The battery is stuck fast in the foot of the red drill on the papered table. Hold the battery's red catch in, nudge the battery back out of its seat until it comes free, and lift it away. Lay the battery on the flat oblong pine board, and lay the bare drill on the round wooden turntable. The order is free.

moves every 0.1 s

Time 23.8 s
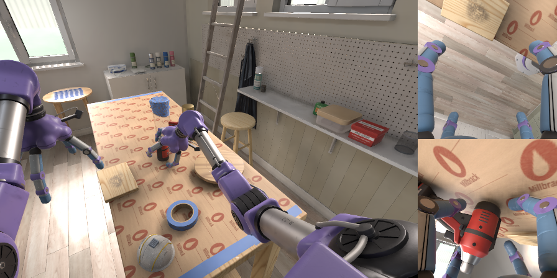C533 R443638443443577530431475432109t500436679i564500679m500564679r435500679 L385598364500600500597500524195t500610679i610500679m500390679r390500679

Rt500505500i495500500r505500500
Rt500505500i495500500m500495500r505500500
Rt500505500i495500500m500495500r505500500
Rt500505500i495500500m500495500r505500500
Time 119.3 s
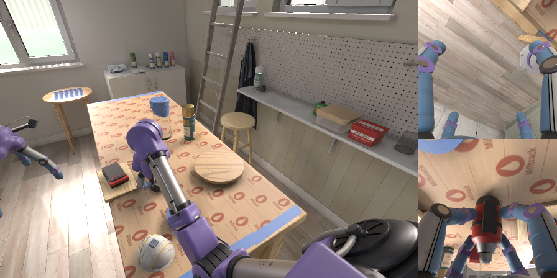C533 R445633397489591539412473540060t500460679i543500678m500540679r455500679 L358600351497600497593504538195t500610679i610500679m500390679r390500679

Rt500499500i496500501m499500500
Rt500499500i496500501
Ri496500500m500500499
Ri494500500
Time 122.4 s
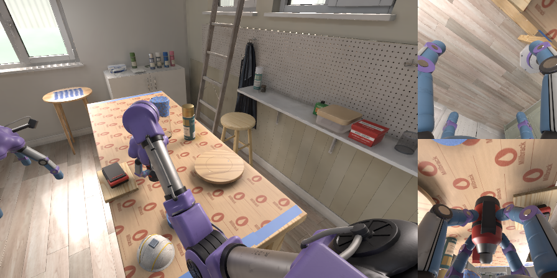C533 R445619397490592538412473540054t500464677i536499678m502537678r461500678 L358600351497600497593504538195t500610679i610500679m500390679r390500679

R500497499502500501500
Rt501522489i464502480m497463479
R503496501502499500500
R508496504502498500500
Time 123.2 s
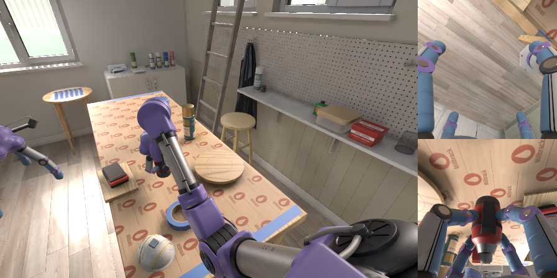C533 R452619402488591538410473535054t500464677i536499678m502537678r460500678 L358600351497600497593504538195t500610679i610500679m500390679r390500679

R531493519501494501500
R534493520501494501500
R536493520502495500500t501522489i464503479m497462478r530503485
R537493518502496500500t501522489
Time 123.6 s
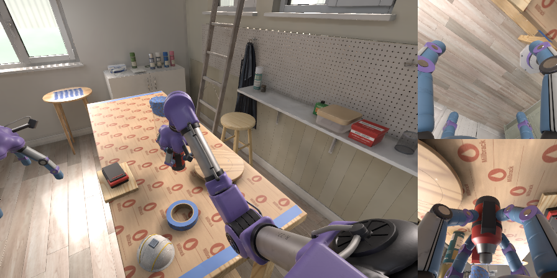C533 R466617410484591537408473527054t500464677i536500678m501537678r460500678 L358600351497600497593504538195t500610679i610500679m500390679r390500679

R538494514501497500500t501522489
R540495510t501522490
R540495505t501522490
R541496500t501522490
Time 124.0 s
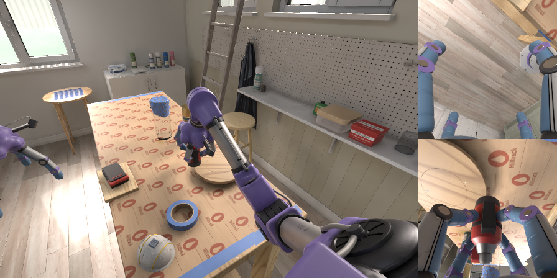C533 R484616415484592537407474525054t500464677i536500678m501537678r460499678 L358600351497600497593504538195t500610679i610500679m500390679r390500679

R541497497502502500500t501522490
R541497496502503500500t501522490
R540497496501504501500t501522490r530505486
R539497496501505501500t501522489r530505485
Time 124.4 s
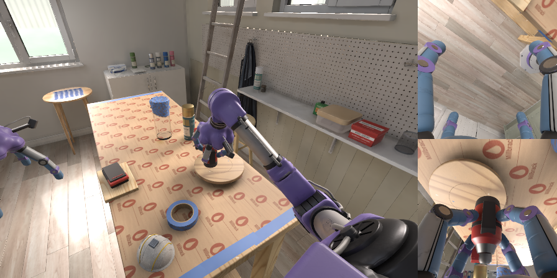C533 R502616414486591538408473529054t500464678i535501678m501537678r460499678 L358600351497600497593504538195t500610679i610500679m500390679r390500679

R537499496501505500500t501522489
R532502496501505500500t502521489m498461477
R527506497501505501500t502521490
R515510498t502521490m498462478
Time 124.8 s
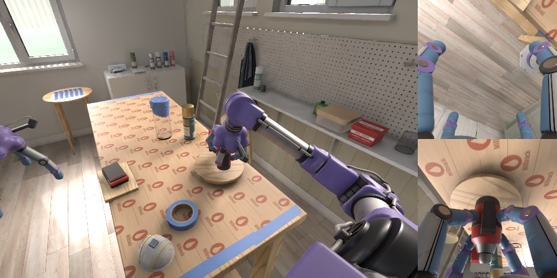C533 R514619412489591539410474536054t500464678i535501678m501537678r460499678 L358600351497600497593504538195t500610679i610500679m500390679r390500679

R505512500t502521490
R500511500t502521490i464501480
R500508500t502521490m498461477
R500504500t502521490r530506485
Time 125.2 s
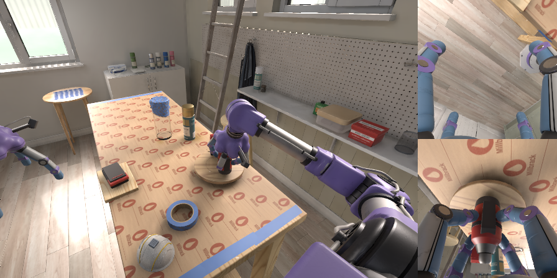C533 R515624412488592539411473536054t500464678i535501678m501537678r460499678 L358600351497600497593504538195t500610679i610500679m500390679r390500679

R499501500t502521490
R500500500t502521490
R500500499t502521490
Rt502521490m497462478
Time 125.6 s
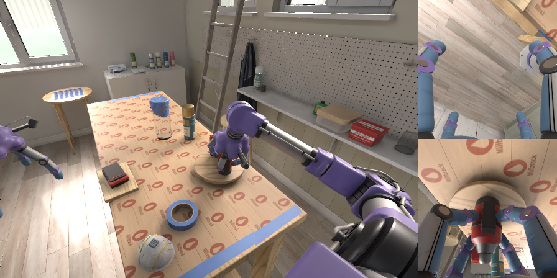C533 R515625412488591539411473536054t500464677i535501678m501537678r460499678 L358600351497600497593504538195t500610679i610500679m500390679r390500679

Rt502521490
Rt502521490
Rt502521490
R499502501500500500500t501515494i474500488m498472486r521504491
Rt500504498i492500497m499491497r507501498
R500502500500500500500t500499500i501500500m500501500r499500500
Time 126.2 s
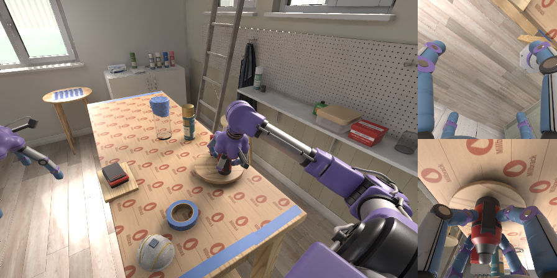C533 R515625413488592538411473536054t500464678i535501678m500537678r460499678 L358600351497600497593504538195t500610679i610500679m500390679r390500679

R500502500t500497500i503500500m500503500r497501500
Rt500495500i506500500m500505500r495501500
Rt500480500i522499500m500519500r481501500
Rt500473500i529499500m500526500r470501499
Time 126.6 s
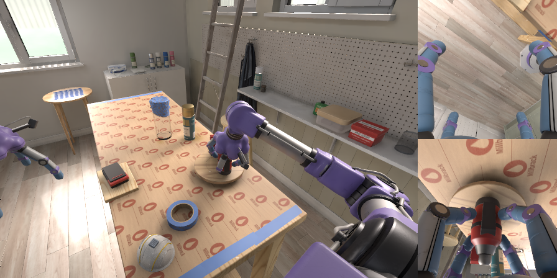C533 R515625412488592539411473536064t500458678i540501678m500542678r455499678 L358600351497600497593504538195t500610679i610500679m500390679r390500679

Rt500480500i522499500m500521500r480501500
Rt500491501i511500500m500511500r493500500
Rm500503500
hold
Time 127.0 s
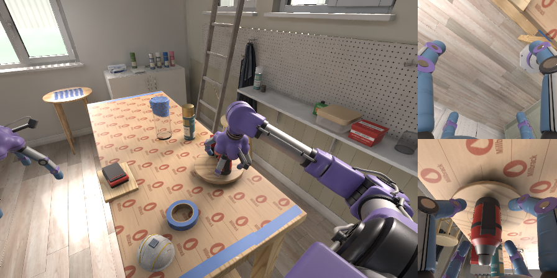C533 R515626412488591539411473536111t500434679i565500678m500565679r433500678 L358600351497600497593504538195t500610679i610500679m500390679r390500679

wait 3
R500501500
hold
hold
R500499500
R500494499
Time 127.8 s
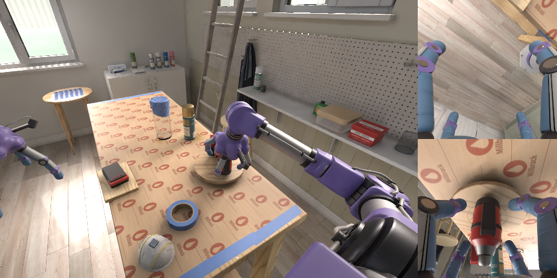C533 R515625412488592539411473536111t500434679i565500678m500565679r434500678 L358600351497600497593504538195t500610679i610500679m500390679r390500679

R501488497
R501483496
R501479495
R501473494
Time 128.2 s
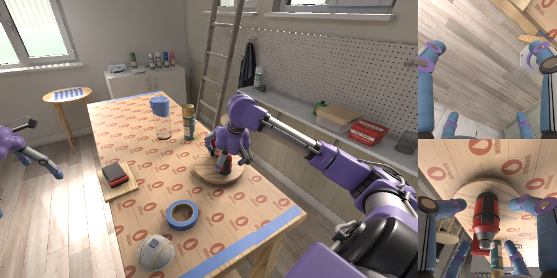C533 R515619411488591539411473536111t500434679i565500678m500565679r434500678 L358600351497600497593504538195t500610679i610500679m500390679r390500679

R503467493
R503461492
R503457491
R503459492
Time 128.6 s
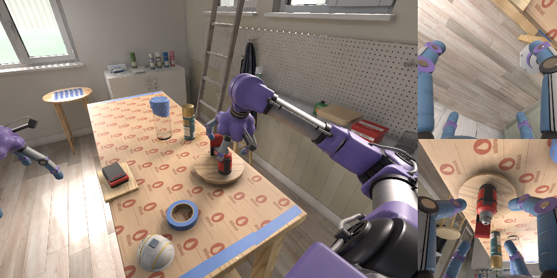C533 R516603407488591539411473536111t500434679i565500678m500565679r434500678 L358600351497600497593504538195t500610679i610500679m500390679r390500679

R503465493
R502475495
R501484496
hold
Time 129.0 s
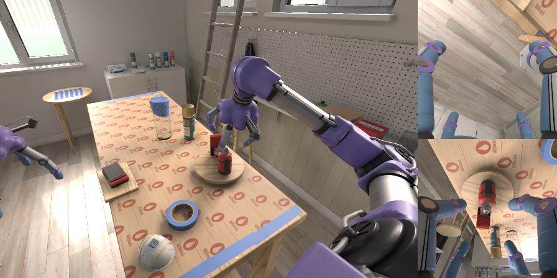C533 R517591405488591539411473536111t500434679i565500678m500565679r434500678 L358600351497600497593504538195t500610679i610500679m500390679r390500679

R500499500
R500500500
hold
hold
